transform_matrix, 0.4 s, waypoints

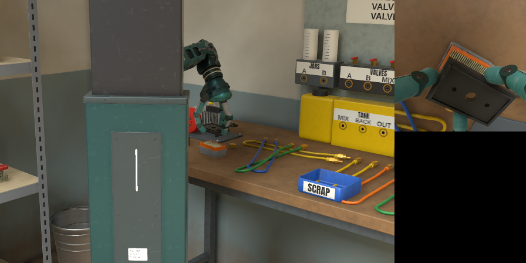R 316 -188 88, 4 -3 -100, 79 61 1, 62, tips 0 -37 152, 35 20 152, -35 20 152. Base. Camera -1410 -169 505, 97 2 -24, 3 -100 1
matrix: -0.611 0.791 0.039 0.316 0.791 0.612 -0.029 -0.188 -0.047 0.013 -0.999 0.088; gripper: 0.062; thumb: 0.000 -0.037 0.152; index: 0.035 0.020 0.152; middle: -0.035 0.020 0.152
base: 0.000 0.000 0.000

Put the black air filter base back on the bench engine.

matrix: -0.648 0.709 0.277 0.378 0.693 0.700 -0.172 -0.190 -0.317 0.080 -0.945 0.191; gripper: 0.047; thumb: 0.000 -0.029 0.150; index: 0.021 0.013 0.149; middle: -0.020 0.012 0.148
